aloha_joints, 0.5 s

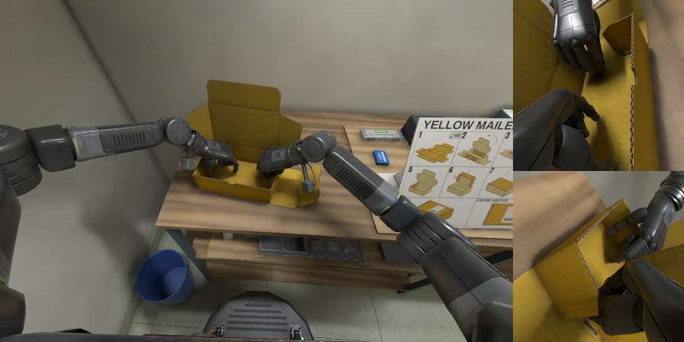R joints 45 24 -51 87 66 -60 -51, 506 -25 839, 28 6 -96, 5 100 8, 0, tips 18 43 123, 18 57 127, 5 52 124, -13 50 120, -27 52 109. L joints 83 39 -106 84 110 -36 -41, 507 125 843, 0 0 -100, -33 94 0, 40, tips 15 -9 124, 15 -84 126, 6 -43 74, -10 -40 66, -21 -39 60. Torso joints 316. Base. Head 2 50. Camera 77 3 1401, 62 2 -79, 3 -100 0
[1.450, 0.686, -1.854, 1.461, 1.926, -0.634, -0.710, 0.41, 0.015, -0.009, 0.124, 0.015, -0.084, 0.126, 0.006, -0.043, 0.074, -0.010, -0.040, 0.066, -0.021, -0.039, 0.060, 0.783, 0.419, -0.891, 1.521, 1.155, -1.041, -0.889, 0.00, 0.018, 0.043, 0.123, 0.018, 0.057, 0.127, 0.005, 0.052, 0.124, -0.013, 0.050, 0.120, -0.027, 0.052, 0.109, 0.316, 0.000, 0.000, 0.000, 0.030, 0.881]

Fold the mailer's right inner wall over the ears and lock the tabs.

[1.419, 0.674, -1.845, 1.433, 1.928, -0.625, -0.735, 0.41, 0.015, -0.009, 0.124, 0.016, -0.084, 0.126, 0.006, -0.043, 0.074, -0.010, -0.040, 0.066, -0.021, -0.039, 0.060, 0.774, 0.410, -0.911, 1.482, 1.147, -1.045, -0.908, 0.00, 0.018, 0.062, 0.115, 0.020, 0.039, 0.120, 0.005, 0.049, 0.123, -0.012, 0.050, 0.120, -0.027, 0.052, 0.109, 0.316, 0.000, 0.000, 0.000, 0.030, 0.880]
